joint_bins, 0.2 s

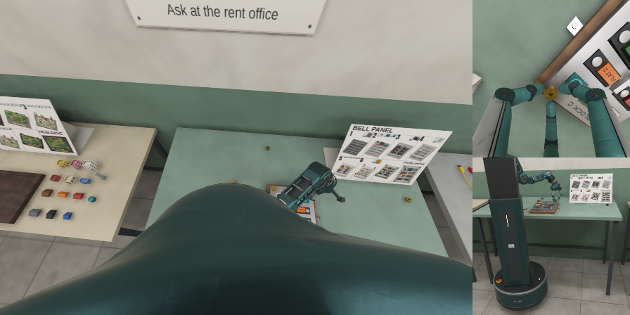R joints 56 15 83 -23 -66 -143, 292 -389 915, -1 1 -100, 0 100 1, 31, tips 0 -24 152, 21 12 152, -20 12 152. Torso joints 831. Base. Head -7 62. Camera 94 -7 1707, 47 -5 -88, -12 -99 0

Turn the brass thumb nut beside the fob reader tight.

136 124 132 164 143 68 54 128 128 128 128 128 128 128 128 128 128 128 128 128 128 128
